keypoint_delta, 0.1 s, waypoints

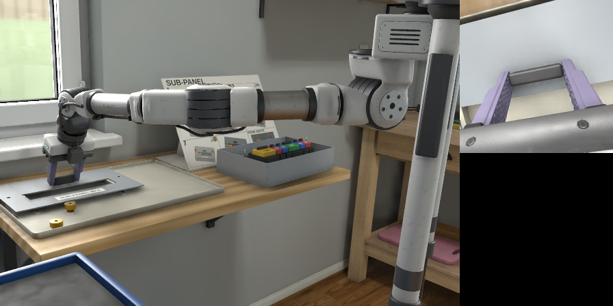R -410 371 1156, -28 92 29, 74 1 67, 56. Base. Camera 407, 1 24 97, 100 -4 0

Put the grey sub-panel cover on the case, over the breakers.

R501481501509500507494500494 B501500500
